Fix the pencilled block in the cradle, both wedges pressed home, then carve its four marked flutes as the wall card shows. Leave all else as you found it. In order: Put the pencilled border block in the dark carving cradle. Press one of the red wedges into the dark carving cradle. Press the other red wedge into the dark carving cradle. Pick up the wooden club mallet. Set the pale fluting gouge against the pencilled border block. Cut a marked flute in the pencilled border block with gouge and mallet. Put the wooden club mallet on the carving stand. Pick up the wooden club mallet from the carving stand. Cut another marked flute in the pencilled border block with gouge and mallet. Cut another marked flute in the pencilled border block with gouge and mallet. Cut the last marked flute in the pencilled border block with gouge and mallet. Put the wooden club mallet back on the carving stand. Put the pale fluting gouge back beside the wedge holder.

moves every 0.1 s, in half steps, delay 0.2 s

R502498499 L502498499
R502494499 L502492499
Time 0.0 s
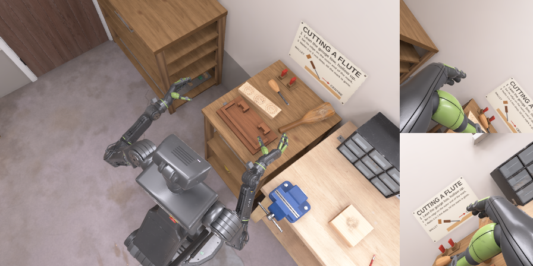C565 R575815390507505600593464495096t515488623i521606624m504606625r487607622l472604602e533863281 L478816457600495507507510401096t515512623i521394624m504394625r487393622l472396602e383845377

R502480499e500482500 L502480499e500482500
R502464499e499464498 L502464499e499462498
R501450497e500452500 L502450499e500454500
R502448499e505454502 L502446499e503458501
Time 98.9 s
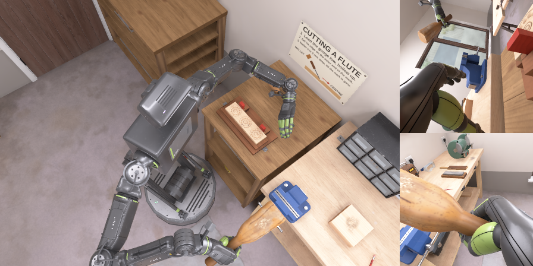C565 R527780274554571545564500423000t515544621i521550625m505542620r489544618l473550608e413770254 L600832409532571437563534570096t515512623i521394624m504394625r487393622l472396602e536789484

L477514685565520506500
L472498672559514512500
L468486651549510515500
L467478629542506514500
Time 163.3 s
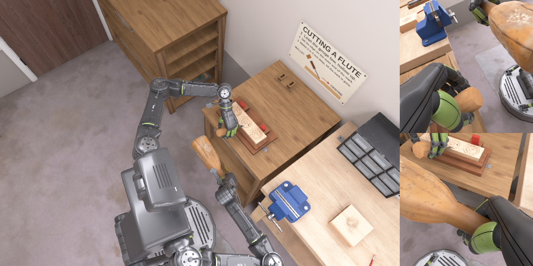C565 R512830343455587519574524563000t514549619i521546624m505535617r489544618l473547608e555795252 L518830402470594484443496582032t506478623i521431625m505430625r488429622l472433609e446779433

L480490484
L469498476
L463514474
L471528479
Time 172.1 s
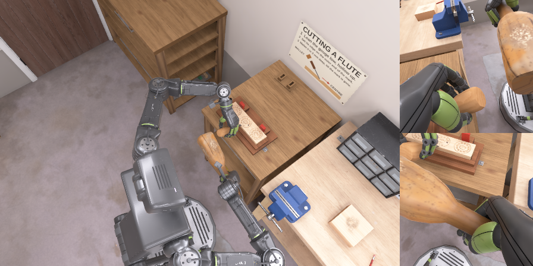C565 R519831347456588519581531549000t514549619i521546624m505535618r489544618l473547608e556792256 L520828402468591473428495569031t502478623i519433625m506431625r488430622l472435610e446779433

R424442430516474505500t510534479i496472480l501497499 Lt522450478i501523491m499515495l501502499
R366408390520454507500e507478437
R382424411517458507500t510532480i495469478e505478459
R440458455510478506500i495469477e501488481 Lt515450476i502527489l500501500
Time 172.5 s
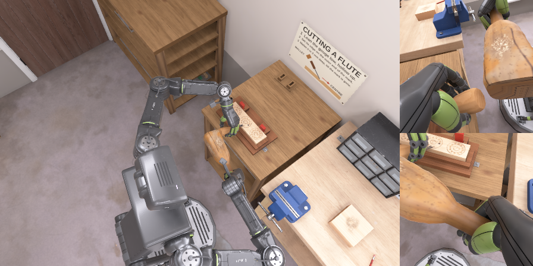C565 R517829345454587518578530554000t514549619i521545624m505535617r489544618l473547608e555793256 L520829402468591473428495570031t501478623i519433625m505431625r488430622l473435609e446779433

R483484489506494506500e496496493
Re497496495 Lt511450476m500516494
L501498497i494525490
hold
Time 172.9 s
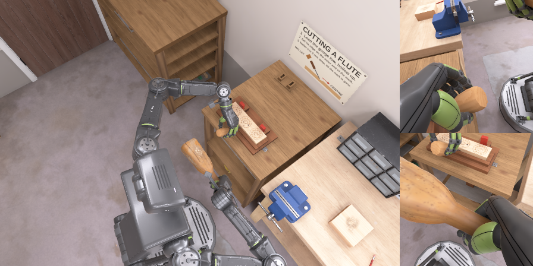C565 R504822336450585515569528567000t514549619i521544623m505535617r489544618l473547608e557790251 L520829402468591473428495569030t504477623i527435625m505430626r488429622l473437609e445779433

hold
Lt515452478m501517493l500499500
L499496498
L496490497
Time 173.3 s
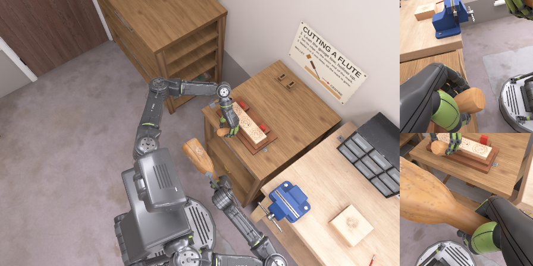C565 R504822336450585515569528567000t514549619i521544623m505535617r489544618l473547608e557789251 L520829402467591473428495569030t500477622i520434625m504430626r487428622l473437609e445779433

L495484496t514452478l500501500
L495480498
L496480502
L500486504
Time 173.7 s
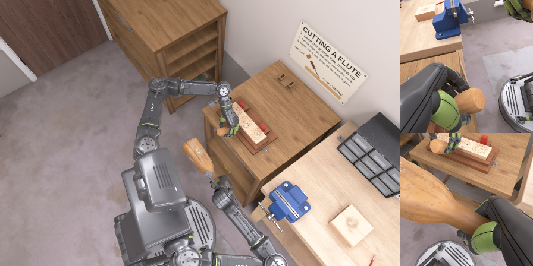C565 R504822336450585515568529567000t514549619i521544623m505535617r489544618l473547608e557789251 L519827402468591473428495569030t499477622i520434625m505430626r487428622l473436609e445779434

L503494505t514452478r502509498
hold
hold
L499496498
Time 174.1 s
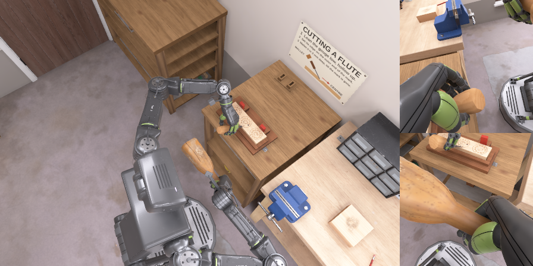C565 R504822336450585515568528567000t514549619i521544623m505535617r489544618l473547608e557789251 L520825403468591473428495569029t498476622i520434625m505430626r488427622l473436609e445778434

hold
hold
L499496494504494500500
L499494489511488499500
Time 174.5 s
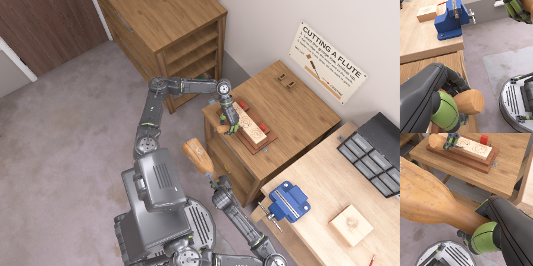C565 R504822336450585515568528567000t514549619i521544623m505535617r489544618l473547608e557789251 L520825403468591473428495569028t495476621i520435625m505430626r488426623l472436609e445778434

L498498488512484498500
L498502488512482496500
L499506489510486497500
L501506493508490498500t518454480m500517493r500510497l502501500
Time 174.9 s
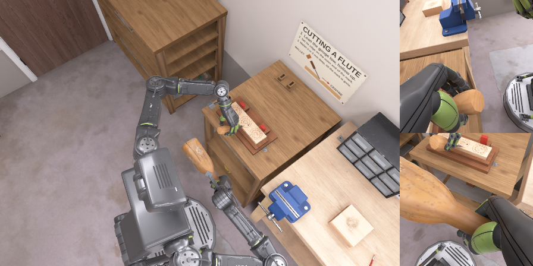C565 R504822336450585515568528567000t514549619i521544623m505535617r489544618l473547608e557789251 L520825402471593477422491562028t495476621i520435625m505430626r488426623l472436609e443777434

L500502496
hold
hold
R503478496497494499500 L499500498500498500500
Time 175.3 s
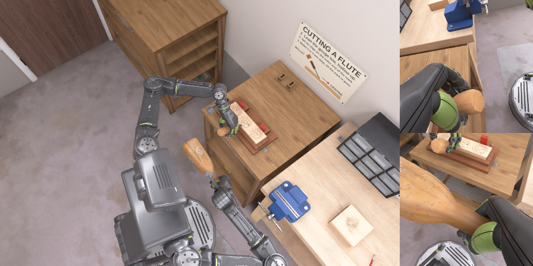C565 R504822336450585515568528567000t514549619i521544623m505535617r489544618l473547608e557789251 L520827401473594479418489557028t495476621i520435625m505430626r488426622l473436609e440777434

R505460497493490495500i496470479 L500504500
R506448499489488492500 L500504500
R505450497487488493500 L499504498
R505456497490488494500 L500502496
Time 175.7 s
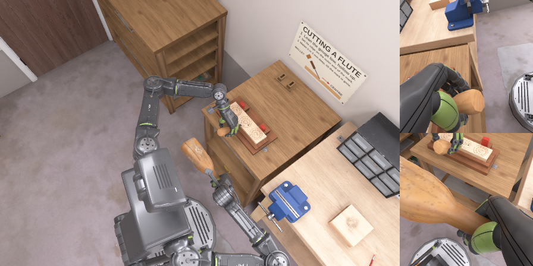C565 R505817336452587508566530569000t514549619i521545623m505535617r489544618l473547608e558785253 L520828402473594479418489556028t496476621i520435625m505430626r488426622l473436609e440777434

R504464495494490497500 L500500496
R503476496497494499500
L498498496
hold
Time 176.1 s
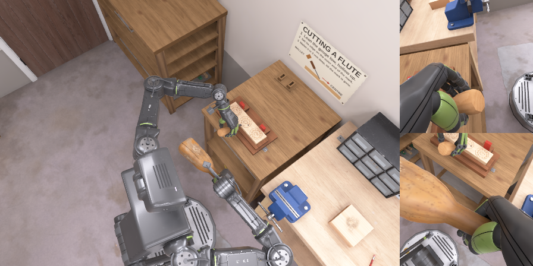C565 R507810335457590496563533571000t514549619i521545624m505535617r489544618l473547608e559775259 L520828402473594479418489556029t496476621i520435625m505430626r488427622l473436609e440777434

hold
L495498496
hold
hold
Lt518453480r500509498
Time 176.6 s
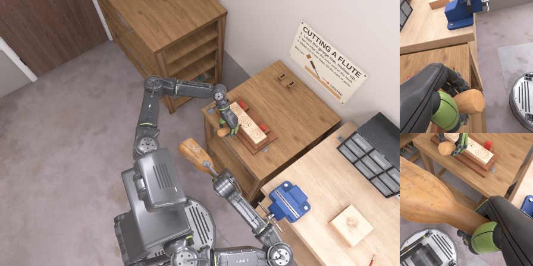C565 R507810335457590495563533571000t514549619i521545624m505535617r489544618l473547608e559774260 L520829401473594479418489556029t496476621i520435625m505430626r488427622l473436609e440777434

L498496496499500503500
hold
hold
R561540538501526493500
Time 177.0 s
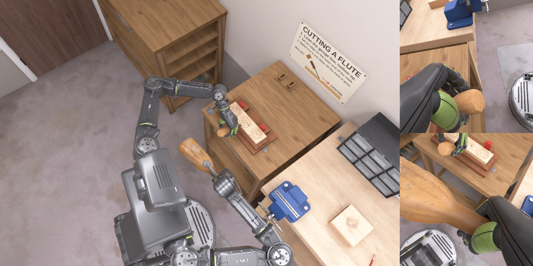C565 R507810335457590495563533571000t514549619i521545624m505535617r489544618l473547608e559774260 L520829401472594478418489556029t496476621i520435625m505430626r488427622l473436609e440777434

R621586578498552483500
R649600599494566480500
R624576590495556482500
R521508514503512496500e494500514
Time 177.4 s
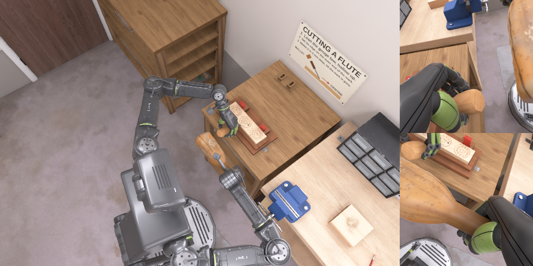C565 R523822346465594501580529553000t513549619i521545623m505535617r489544618l473547608e558778263 L519828401472594479418489556029t496476621i520435625m505430626r488427622l473436609e440777434

R427442432512474509500t511535479i496473481l501497499e509482450 Lt527451479i501520491m499515494r500509498l501502499
R390420400511462517500t509537475i497478486l500497499e509478441
R397434415511462517500t508535476l500499500
R431450444509472513500i496473483 L497496499t520451477i500524489r501507498l500499501
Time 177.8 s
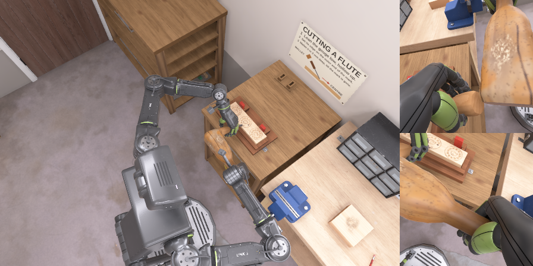C565 R522822346465594502578529556000t513549619i521545624m505535617r489544618l473547608e558779265 L520829401472594478418489556028t495477621i520436624m505431625r487427622l472436609e440777434

R454466466507480510500 Lt516451477i500526489l500501500
R475478484506488506500
Lt515451478r500506499l500501500
L500496496502500499500
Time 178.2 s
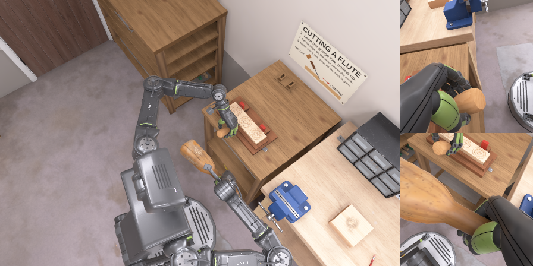C565 R508813334459591498563530571000t513549619i521546624m505535617r489544618l473547609e559777257 L519829401472594478418489556029t499477622i523435625m505430625r488428622l472436609e440777434

Lt515452478i495523490l501500500
hold
L500492496
Rt509534477i496472481 L502490492t517453480r501508498l504502500
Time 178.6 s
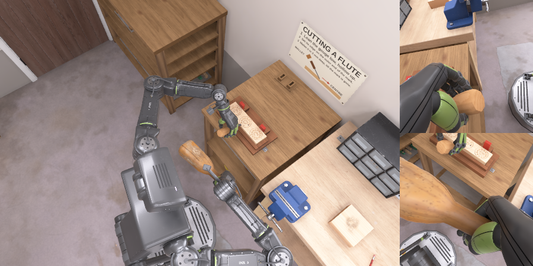C565 R508813334459591497563531572000t513549619i521546624m505535617r489544618l473547609e559777257 L520829401472594479418488556028t495476621i520436624m504430625r487427622l472436609e440777434

R499494498505500504500 L504494491
L502502492
hold
Lt518454481l503502499
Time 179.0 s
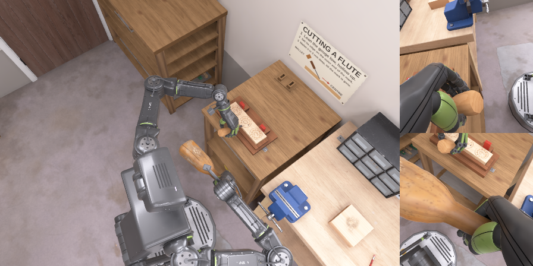C565 R508813334458591497562531572000t513549619i521544623m505535617r489544618l473547609e559777257 L520828400472594479418489556028t492476620i517436624m504430625r487426622l472435609e441777434

hold
hold
L496494500t516454481r501508498l503501500
L490490503
L490494503
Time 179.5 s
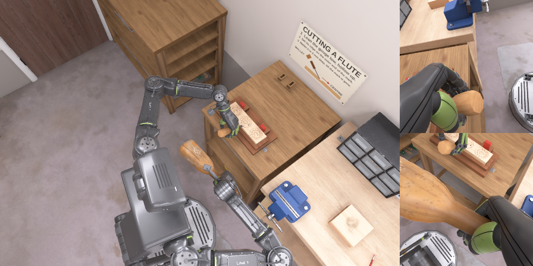C565 R508813334458591497562531572000t513549619i521544623m505535617r489544618l473547609e559777257 L520829400472594479418489556028t492476620i517436624m504430625r487426622l472435609e441777434

L494502501
hold
hold
L499500498
